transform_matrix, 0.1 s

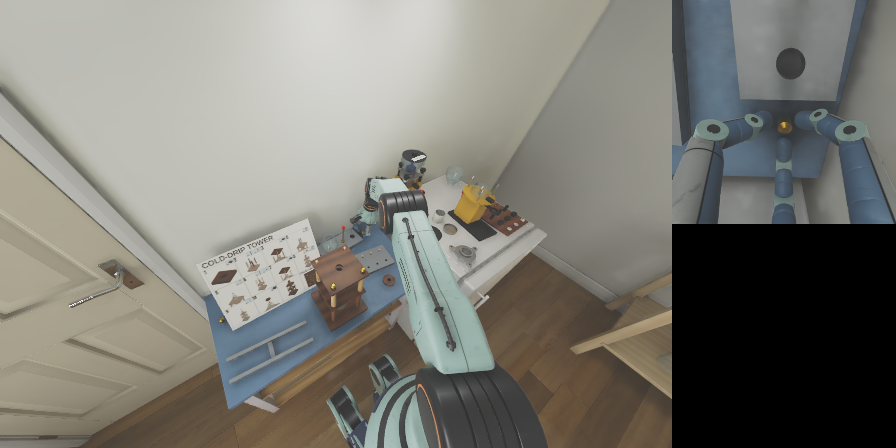R 565 -316 23, 4 9 -99, 90 -43 0, 27, tips 0 -22 146, 18 11 147, -19 11 147. Base. Camera 44 167 811, 58 -37 -73, -54 -84 0
matrix: 0.429 0.903 0.042 0.565 0.898 -0.431 0.092 -0.316 0.101 -0.002 -0.995 0.023; gripper: 0.027; thumb: 0.000 -0.022 0.146; index: 0.018 0.011 0.147; middle: -0.019 0.011 0.147
base: 0.000 0.000 0.000

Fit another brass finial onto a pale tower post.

matrix: 0.428 0.903 0.044 0.566 0.898 -0.431 0.091 -0.316 0.101 0.000 -0.995 0.017
